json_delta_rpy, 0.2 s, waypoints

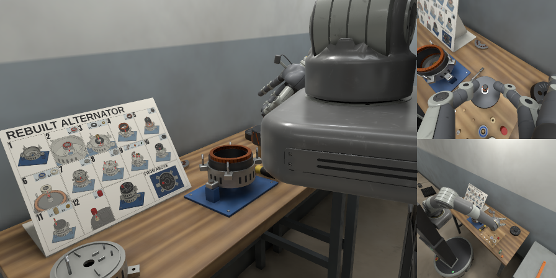R 361 -467 182, 65 27 -71, 38 -92 0, 29, tips 0 -27 176, 30 125 157, 0 25 178, -30 123 159. Base. Camera 21 530 433, 47 -82 -31, -88 -48 -7

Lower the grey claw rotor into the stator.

{"arm": {"position": {"x": -0.2, "y": 0.8, "z": -6.1}, "thumb": {"thumb_x": 0.0, "thumb_y": -0.4, "thumb_z": 0.1}, "index": {"index_x": 0.0, "index_y": -0.1, "index_z": 0.6}, "middle": {"middle_x": 0.0, "middle_y": 0.3, "middle_z": 0.1}, "ring": {"ring_x": 0.0, "ring_y": 2.5, "ring_z": -2.5}}}
